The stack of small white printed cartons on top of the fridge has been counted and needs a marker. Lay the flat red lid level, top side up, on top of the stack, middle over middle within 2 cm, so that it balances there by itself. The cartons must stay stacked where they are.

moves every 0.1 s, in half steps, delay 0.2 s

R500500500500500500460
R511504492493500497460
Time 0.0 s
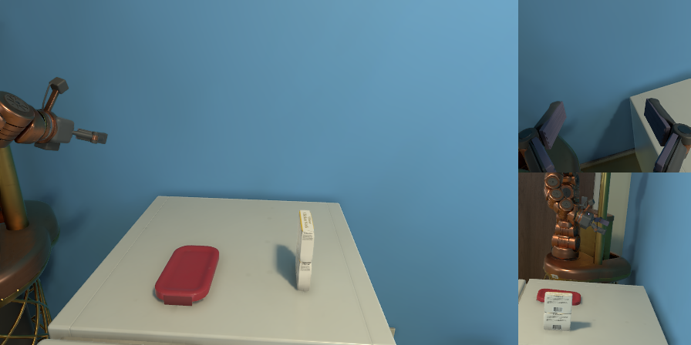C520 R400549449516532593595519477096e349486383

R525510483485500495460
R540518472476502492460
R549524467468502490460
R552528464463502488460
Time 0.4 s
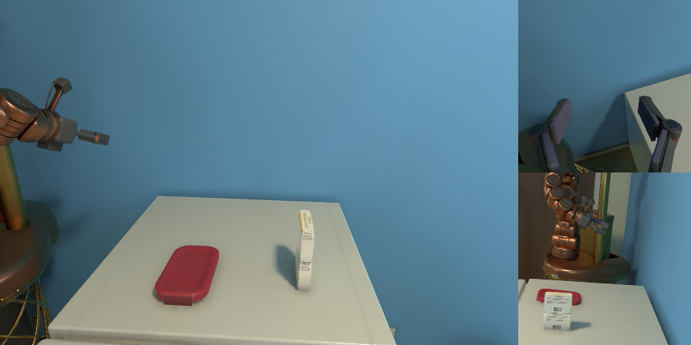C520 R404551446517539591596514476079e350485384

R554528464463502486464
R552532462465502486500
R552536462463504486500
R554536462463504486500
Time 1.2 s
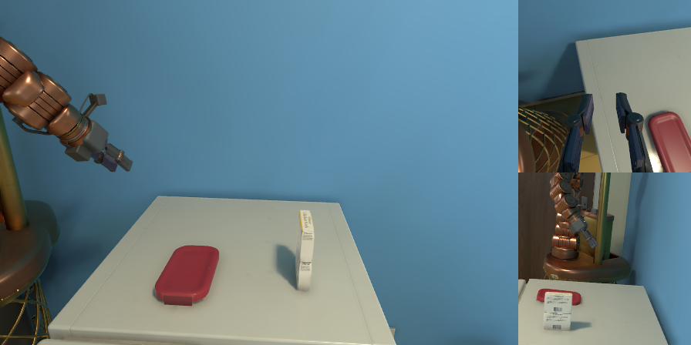C520 R426564431529575560595483474030e360481399

R548540463463502486500
R548540465463504486500
R548542465461504487500
R548544465461502485500
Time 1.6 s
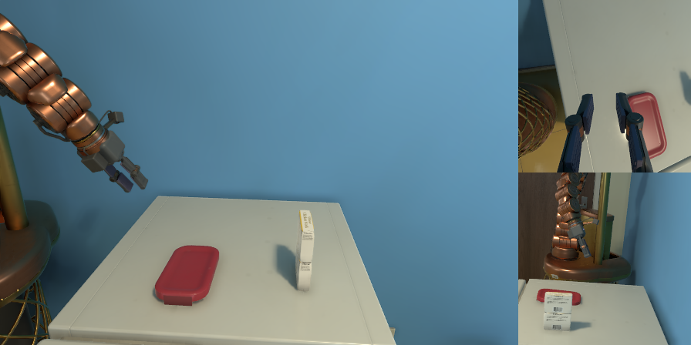C520 R437573423537585538593469480030e366483408

R546544465463502486500
R544544465463504486500
R545544467463504485500
R539542470467502486500
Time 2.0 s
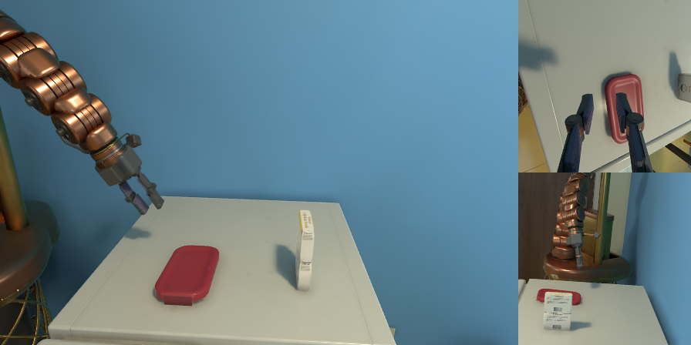C520 R447582416545588515589457489030e372489418

R532534476472502489500
R519520484480502493500
R507508493
hold
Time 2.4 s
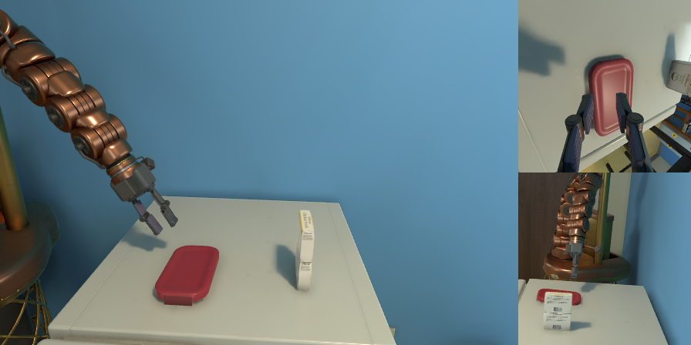C520 R455590410552585495585448498030e378497427

hold
R500502498
R500512490
R501526482
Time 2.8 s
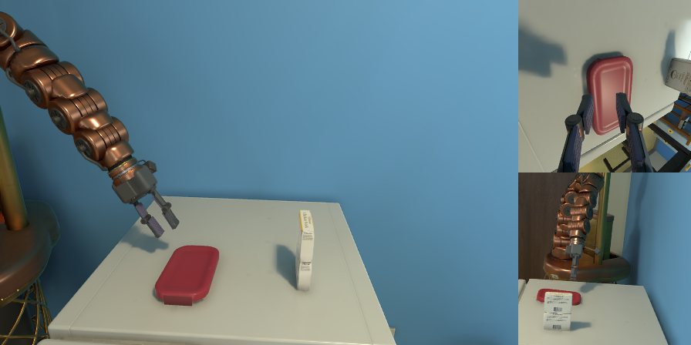C520 R456591410552585493585447499030e379498429

R499536474
R499540472
R499538474
R498530480
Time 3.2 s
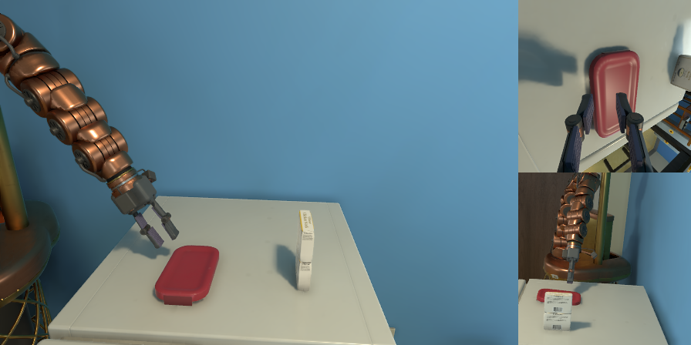C520 R456596406553585493585447499030e382499423

R500514488
R499504496
hold
hold
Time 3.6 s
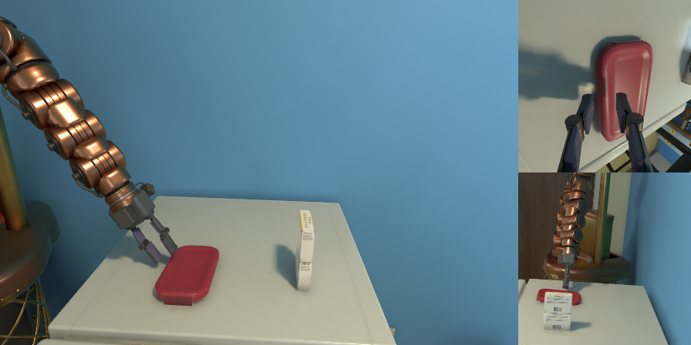C520 R456602402552585493585448499030e387500415

R507504482500500498497
R513512469
R513520469500502500500
R509522482
R506518491
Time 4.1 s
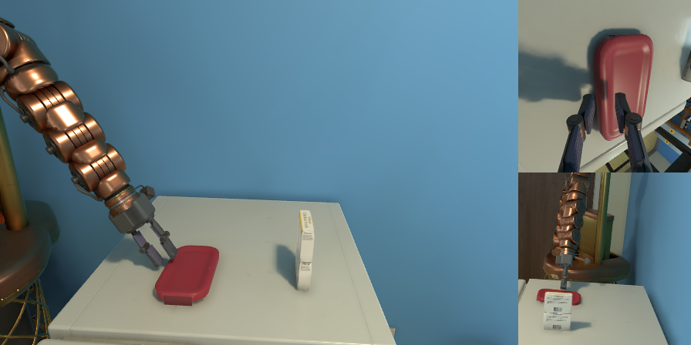C520 R457603399553585493585447499027e389501411

R504512497
hold
hold
hold
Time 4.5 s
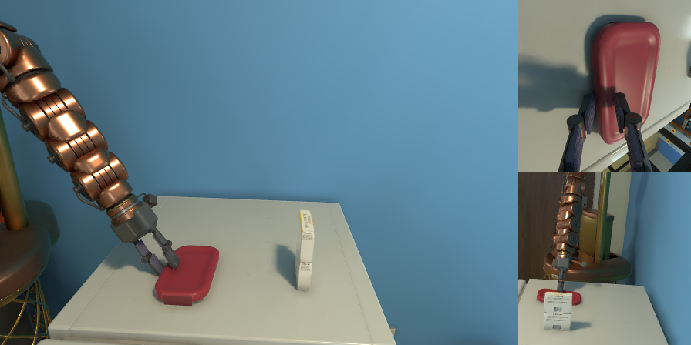C520 R459606396553585493585447498027e392503407

R504506499500500500485
hold
hold
R500504502500500498500
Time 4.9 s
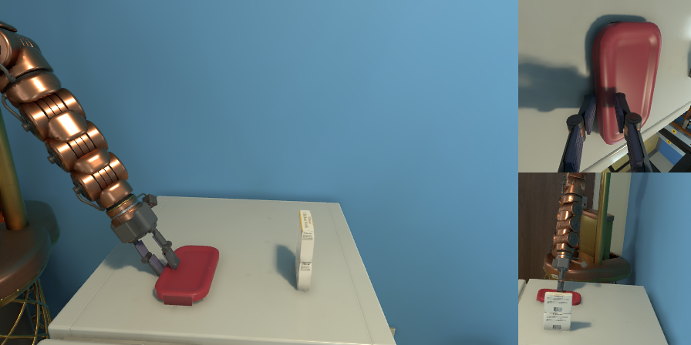C520 R459606396552585493585448498025e392503407

hold
hold
R500496500
R500482500500500502495
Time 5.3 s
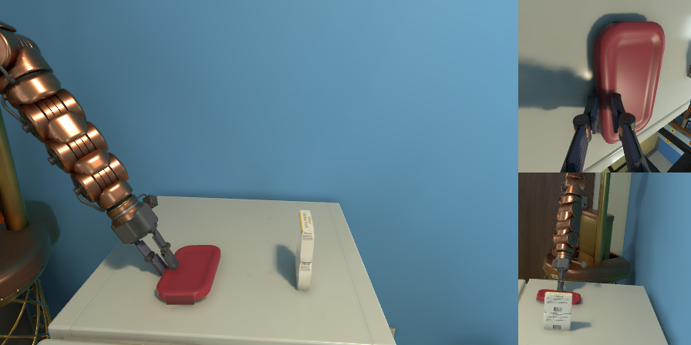C520 R459606396553584493585447498015e392503407

R506460499
R510442500
R524428498502500500500
R540418499
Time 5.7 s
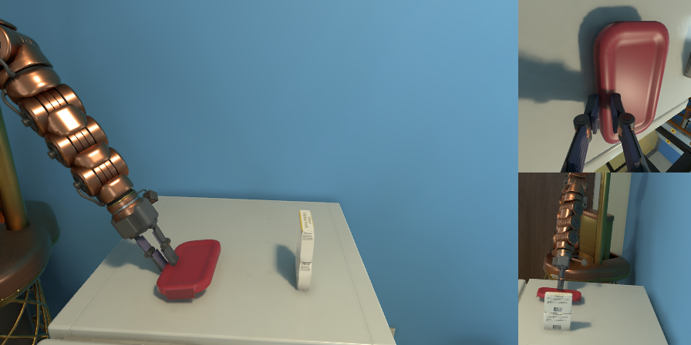C520 R459602396553585493585447498015e390501410

R557414500504498499500
R571418499506498499500
R575430496506500497500
R573444497506500497500
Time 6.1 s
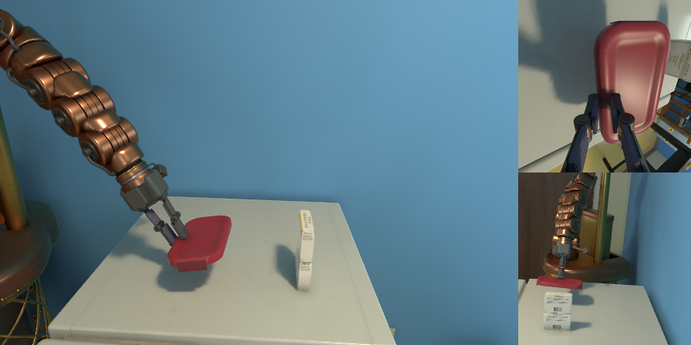C520 R467586396552585494585448498014e388498418

R564456496
R552470497504498497500
R536480497
R516488499
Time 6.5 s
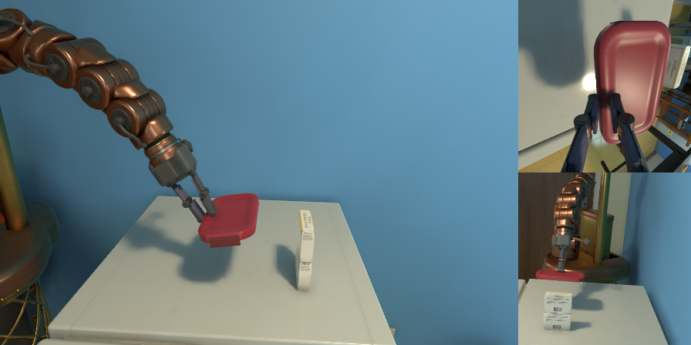C520 R482574396552585496585448496014e396498415

hold
hold
hold
R516494499500500502500
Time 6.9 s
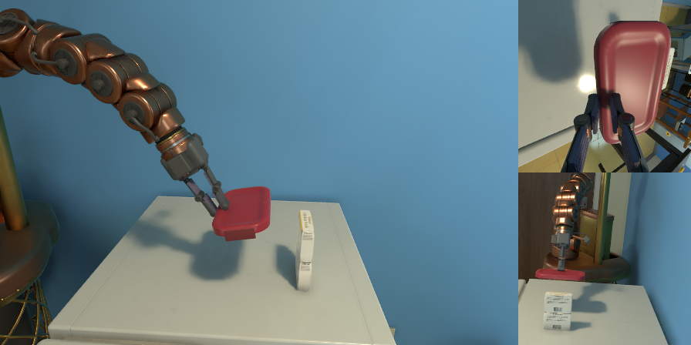C520 R486571396553585497585447497014e398499413

R533488500501500506500
R547486500501500508500
R553488498504500509500
R554490496504500509500e560514440
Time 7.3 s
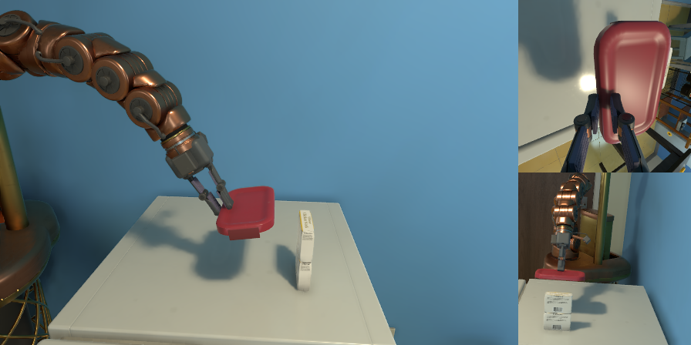C520 R490570396551586497586449496014e401500411

R548496497503500508500e558518449
R543500500501500508500e557534455
R544496496499500508500e558540461
R546498496501500506500e557540469
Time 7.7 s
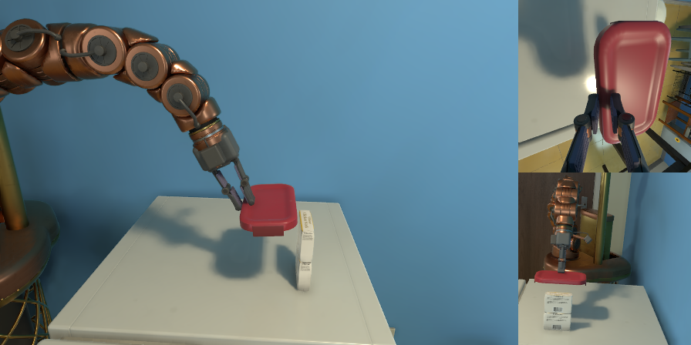C520 R500568397544590498590456495014e413504400

R546504498501500504500e557548479
R544506498e557556488
R542514498e552562493
R536520499e545556500
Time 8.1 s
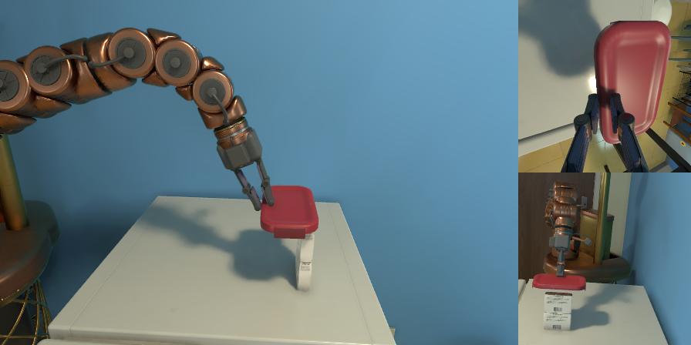C520 R510568396539592499592461495014e426514392

R524524500500500500500e525536506
R510524500e509514504
R502514502e496498503
R500508500e494496499
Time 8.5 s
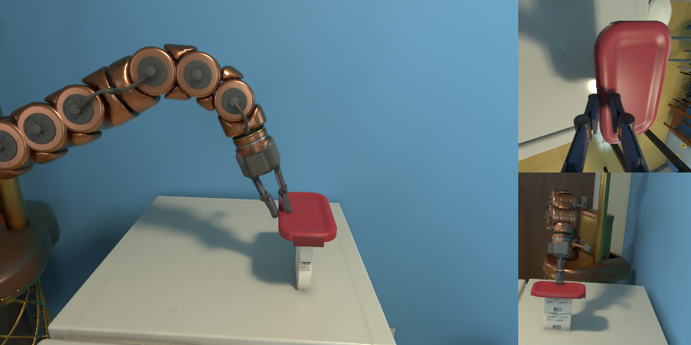C520 R517572395539592499592461495014e435525392

R500506500e496498499
R498506500e498498500
hold
hold
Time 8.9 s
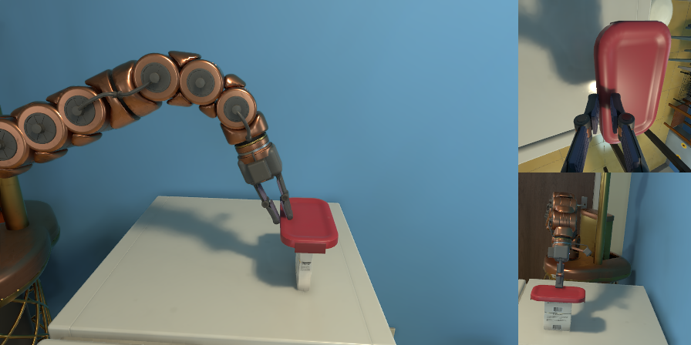C520 R518575395539592498592461495014e435525392

R500500500
hold
R500500500500500500515
hold
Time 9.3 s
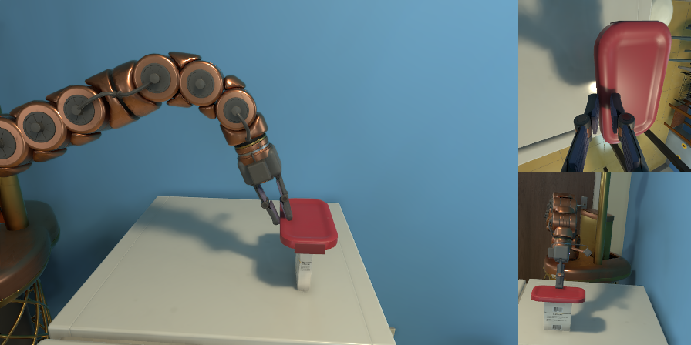C520 R518575396539592498592461495014e435525392

hold
hold
R498498500500500500540
R494486499500500500540
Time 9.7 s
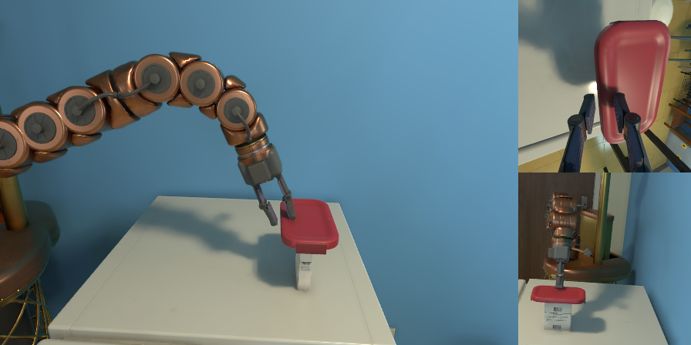C520 R518575396539592498592461495029e435525392

R490470500500500500540
R484452499500500500540
R480440502500500500540
R476430500500500500539e481452510
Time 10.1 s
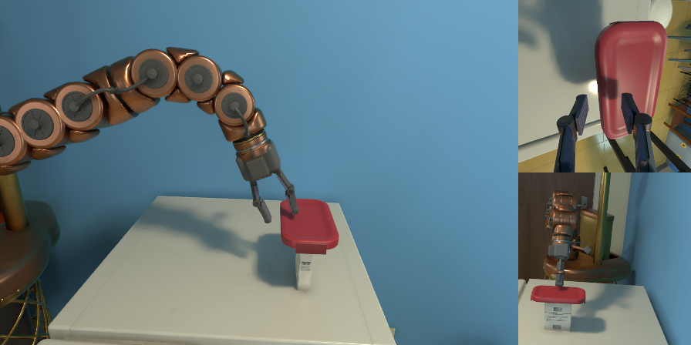C520 R517572395539592498592461495048e434523392

R474430501e480450514
R474436501e482458513
R482454499e490474512
R490476500e498490509
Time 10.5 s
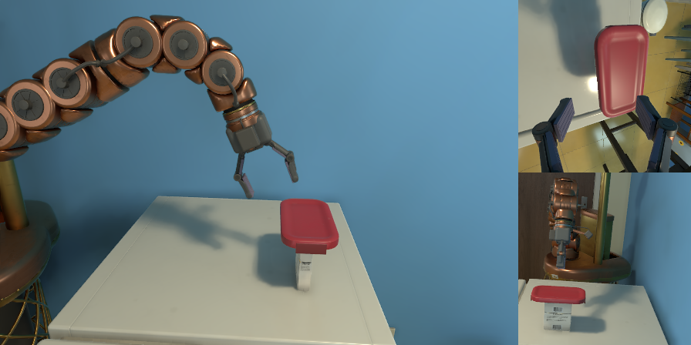C520 R512558396539592499592461495083e430514394

Re501500504
R500502500
hold
hold
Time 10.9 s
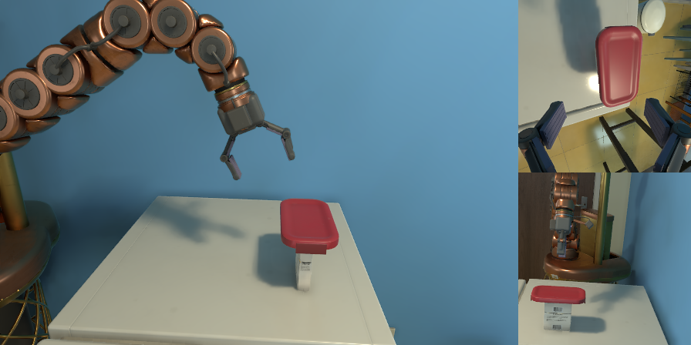C520 R509552396539592499592461495096e428510395

hold
hold
hold
hold
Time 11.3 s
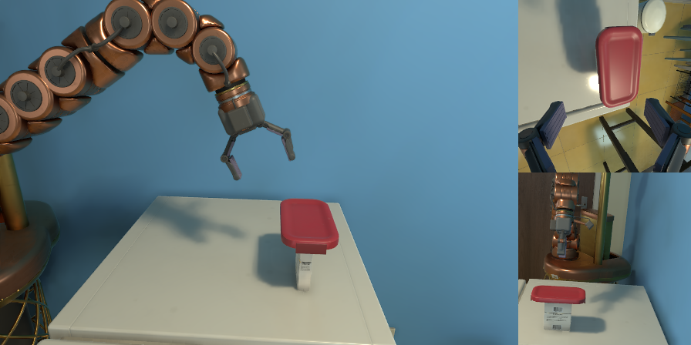C520 R509552396539592498592461495096e429510396

hold
hold
hold
hold
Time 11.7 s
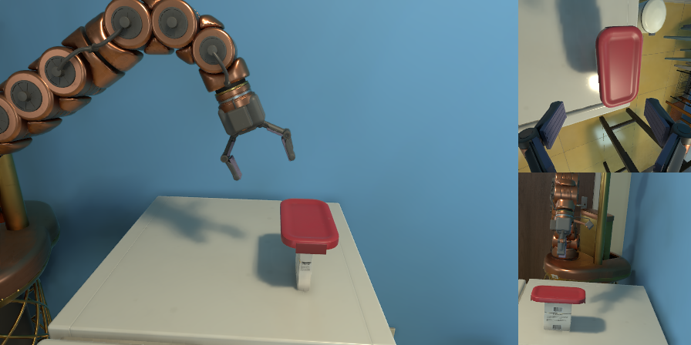C520 R509552396539592498592461495096e429510396

hold
hold
hold
hold
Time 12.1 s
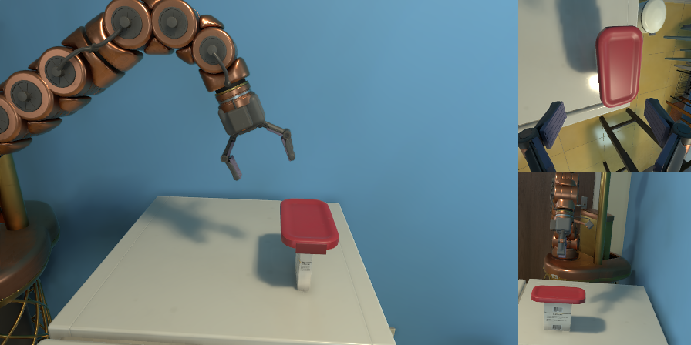C520 R509552396539592498592461495096e429510396

done
